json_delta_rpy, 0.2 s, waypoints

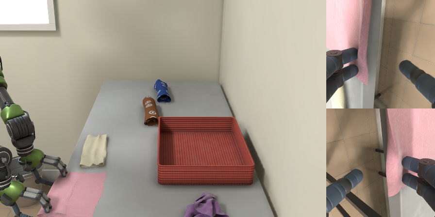R 287 -110 789, 72 -1 -70, 70 -1 72, 48, tips 0 -31 144, 12 34 146, -12 34 146. L 290 106 789, 72 -1 -70, -70 1 -72, 50, tips 0 32 146, 12 -35 147, -12 -35 146. Base. Camera 677 -1199 1587, 0 93 -37, 100 0 0

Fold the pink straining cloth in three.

{"right": {"position": {"x": 3.3, "y": 0.0, "z": 1.0}, "rotation": {"roll": 0.0, "pitch": -1.5, "yaw": 0.0}, "grip": 0.33, "thumb": {"thumb_x": 0.0, "thumb_y": 6.0, "thumb_z": 0.0}, "index": {"index_x": 0.0, "index_y": -6.0, "index_z": 0.0}, "middle": {"middle_x": 0.0, "middle_y": -6.0, "middle_z": 0.0}}, "left": {"position": {"x": 1.3, "y": 0.0, "z": 0.9}, "rotation": {"roll": 0.0, "pitch": -1.0, "yaw": 0.0}, "grip": 0.35, "thumb": {"thumb_x": 0.0, "thumb_y": -3.0, "thumb_z": 0.0}, "index": {"index_x": 0.0, "index_y": 4.2, "index_z": 0.0}, "middle": {"middle_x": 0.0, "middle_y": 4.2, "middle_z": 0.0}}}
